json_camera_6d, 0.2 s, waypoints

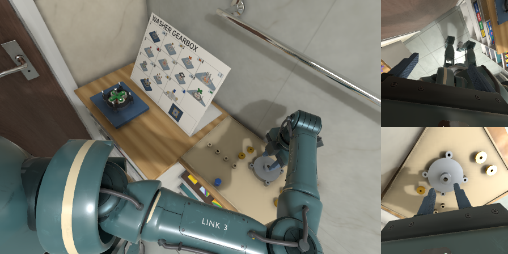R 264 112 680, -9 57 82, 22 81 -54, 41. L -608 -132 310, -8 57 82, 100 3 7, 110. Base. Camera 679, 8 -57 -82
{"right": {"position": [0.264, 0.112, 0.680], "rotation": [0.972, -0.128, 0.198, 0.217, 0.815, -0.538], "gripper": 0.041}, "left": {"position": [-0.608, -0.132, 0.310], "rotation": [-0.019, -0.822, 0.569, 0.997, 0.028, 0.074], "gripper": 0.110}, "base": [0.000, 0.000, 0.000]}

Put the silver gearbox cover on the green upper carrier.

{"right": {"position": [0.274, 0.122, 0.692], "rotation": [0.972, -0.137, 0.192, 0.221, 0.813, -0.538], "gripper": 0.041}, "left": {"position": [-0.608, -0.132, 0.310], "rotation": [-0.020, -0.822, 0.570, 0.997, 0.028, 0.074], "gripper": 0.110}, "base": [0.000, 0.000, 0.000]}
